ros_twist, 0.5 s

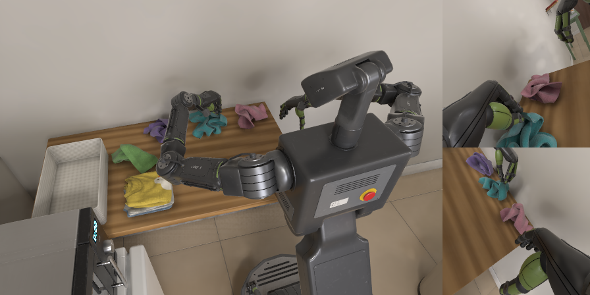R 433 -98 1009, 0 -1 -100, 90 43 -1, 84, tips 15 -3 125, 21 96 126, 4 97 125, -13 97 121, -28 96 107. L 608 161 1002, 19 -34 -92, -45 80 -39, 0, tips 14 -37 126, 20 -52 126, 4 -51 126, -12 -47 122, -28 -49 109. Base. Camera -444 442 1863, 68 -19 -71, -29 -95 -3

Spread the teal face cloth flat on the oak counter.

right_twist: {linear: {x: 0.000, y: 0.000, z: 0.000}, angular: {x: 0.00, y: 0.00, z: 0.00}}
right_gripper: {position: 0.083}
right_thumb: {thumb_x: 0.000, thumb_y: 0.000, thumb_z: 0.000}
right_index: {index_x: 0.000, index_y: 0.000, index_z: 0.000}
right_middle: {middle_x: 0.000, middle_y: 0.000, middle_z: 0.000}
right_ring: {ring_x: 0.000, ring_y: 0.000, ring_z: 0.000}
right_little: {little_x: 0.000, little_y: 0.000, little_z: 0.000}
left_twist: {linear: {x: -0.031, y: 0.010, z: 0.114}, angular: {x: 0.04, y: 0.02, z: 0.28}}
left_gripper: {position: 0.000}
left_thumb: {thumb_x: 0.000, thumb_y: 0.000, thumb_z: 0.000}
left_index: {index_x: 0.000, index_y: 0.000, index_z: 0.000}
left_middle: {middle_x: 0.000, middle_y: 0.000, middle_z: 0.000}
left_ring: {ring_x: 0.000, ring_y: 0.000, ring_z: 0.000}
left_little: {little_x: 0.000, little_y: 0.000, little_z: 0.000}
cmd_vel: {linear: {x: 0.000, y: 0.000}, angular: {z: 0.000}}
